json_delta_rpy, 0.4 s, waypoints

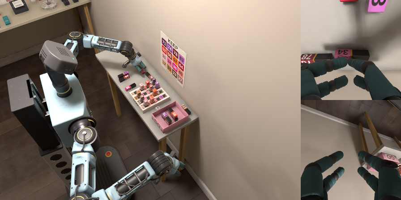R 373 -432 186, 41 22 -88, -48 88 0, 27, tips 19 -22 131, 19 21 131, -19 21 131, -19 -21 131. L 533 330 37, 38 5 -92, -13 99 0, 0, tips 1 1 133, 19 -13 106, -19 -12 105, -19 13 106. Base. Camera 123 -836 1228, 23 58 -78, 91 -42 -4

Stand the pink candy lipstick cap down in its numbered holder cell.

{"right": {"position": {"x": 0.2, "y": -0.1, "z": 0.0}, "thumb": {"thumb_x": 0.0, "thumb_y": 0.0, "thumb_z": -0.4}, "index": {"index_x": 0.0, "index_y": -0.1, "index_z": 0.1}, "middle": {"middle_x": 0.0, "middle_y": -0.1, "middle_z": 0.1}, "ring": {"ring_x": 0.0, "ring_y": 0.1, "ring_z": 0.1}}, "left": {"position": {"x": -33.7, "y": -15.4, "z": 11.7}, "rotation": {"roll": -0.5, "pitch": 0.4, "yaw": 0.0}, "thumb": {"thumb_x": 1.0, "thumb_y": 0.7, "thumb_z": -0.1}, "index": {"index_x": 0.0, "index_y": -0.4, "index_z": 0.0}, "middle": {"middle_x": 0.0, "middle_y": 0.3, "middle_z": 0.5}, "ring": {"ring_x": 0.0, "ring_y": 0.1, "ring_z": -0.1}}}
